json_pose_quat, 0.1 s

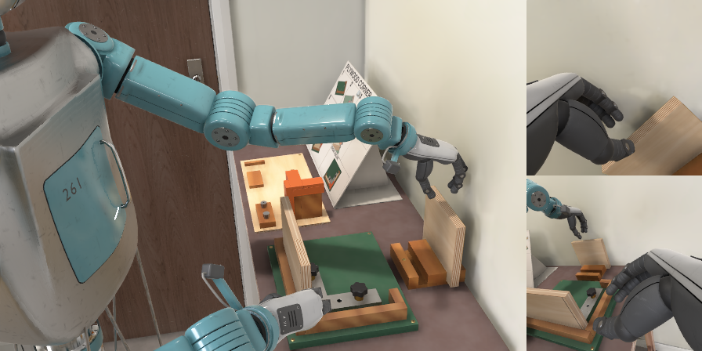R 456 -74 208, -23 78 -57, 96 29 0, 34, tips 15 22 125, 21 71 125, 4 71 125. L 715 290 191, 18 14 -97, -94 -27 -21, 29, tips 15 -25 125, 21 -69 125, 5 -69 125. Base. Camera 573 -736 816, -18 85 -50, 98 17 -8
{"right": {"position": [0.456, -0.074, 0.208], "rotation": [0.369, -0.530, -0.712, -0.277], "gripper": 0.034, "thumb": [0.015, 0.022, 0.125], "index": [0.021, 0.071, 0.125], "middle": [0.004, 0.071, 0.125]}, "left": {"position": [0.715, 0.290, 0.191], "rotation": [0.111, -0.795, 0.596, -0.032], "gripper": 0.029, "thumb": [0.015, -0.025, 0.125], "index": [0.021, -0.069, 0.125], "middle": [0.005, -0.069, 0.125]}, "base": [0.000, 0.000, 0.000]}

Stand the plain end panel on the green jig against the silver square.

{"right": {"position": [0.455, -0.074, 0.208], "thumb": [0.015, 0.022, 0.124], "middle": [0.004, 0.071, 0.126]}, "left": {"position": [0.718, 0.291, 0.176], "rotation": [0.120, -0.793, 0.597, -0.029], "thumb": [0.015, -0.024, 0.125]}}
